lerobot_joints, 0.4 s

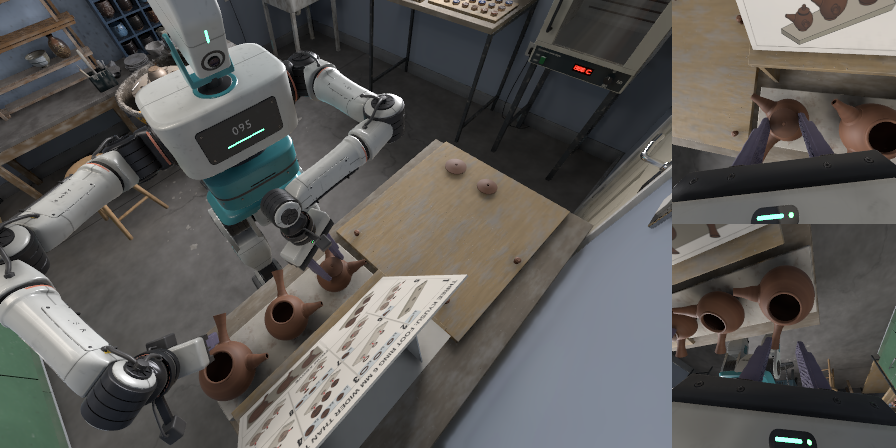R joints 115 44 -124 70 -52 102 37, 450 -327 197, -41 13 -90, -30 -96 0, 45. L joints 95 5 -95 91 -97 97 106, 452 7 131, 20 21 -96, 37 -92 -13, 53. Torso joints 369. Base. Camera 758 -133 836, -48 27 -84, 60 80 -9
{"right_j1.pos": 115.3, "right_j2.pos": 43.6, "right_j3.pos": -123.7, "right_j4.pos": 70.1, "right_j5.pos": -52.2, "right_j6.pos": 102.4, "right_j7.pos": 37.3, "right_grip.pos": 35, "left_j1.pos": 95.1, "left_j2.pos": 5.3, "left_j3.pos": -94.6, "left_j4.pos": 91.5, "left_j5.pos": -97.3, "left_j6.pos": 97.1, "left_j7.pos": 106.2, "left_grip.pos": 41, "t1.pos": 368.6, "forward.pos": 0.0, "left.pos": 0.0, "turn_left.pos": 0.0}

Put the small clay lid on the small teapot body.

{"right_j1.pos": 115.3, "right_j2.pos": 43.6, "right_j3.pos": -123.7, "right_j4.pos": 70.1, "right_j5.pos": -52.2, "right_j6.pos": 102.4, "right_j7.pos": 37.3, "right_grip.pos": 35, "left_j1.pos": 94.0, "left_j2.pos": 8.9, "left_j3.pos": -94.1, "left_j4.pos": 96.2, "left_j5.pos": -99.7, "left_j6.pos": 93.5, "left_j7.pos": 108.4, "left_grip.pos": 33, "t1.pos": 368.6, "forward.pos": 0.1, "left.pos": 0.0, "turn_left.pos": 0.0}
